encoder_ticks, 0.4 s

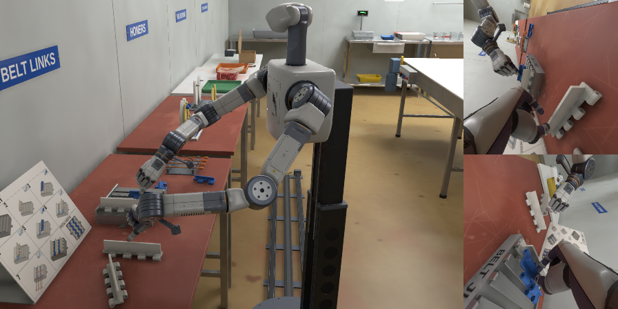R joints 53 28 -75 91 26 -43 -9, 628 -28 106, 58 -17 -80, 32 95 3, 0, tips 15 38 124, 16 56 125, 7 44 68, -10 42 60, -21 40 54. L joints 40 27 -22 57 -97 74 53, 667 241 77, 58 -20 -79, 32 95 0, 9, tips 15 -29 124, 15 -64 125, 7 -43 74, -10 -40 66, -21 -39 59. Torso joints 878. Base. Camera 610 1558 848, -19 -91 -36, -98 20 0
2647,2364,1198,3088,2349,1561,1944,0,15,38,124,16,56,125,7,44,68,-10,42,60,-21,40,54,2499,2355,1798,2694,943,2886,2648,9,15,-29,124,15,-64,125,7,-43,74,-10,-40,66,-21,-39,59,878,0,0,2048

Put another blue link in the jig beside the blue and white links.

2632,2359,1196,3072,2333,1579,1945,0,15,40,123,16,54,125,7,44,68,-10,42,60,-21,41,54,2499,2355,1798,2694,944,2886,2647,9,15,-29,124,15,-64,125,7,-43,74,-10,-40,66,-21,-39,59,878,0,0,2048
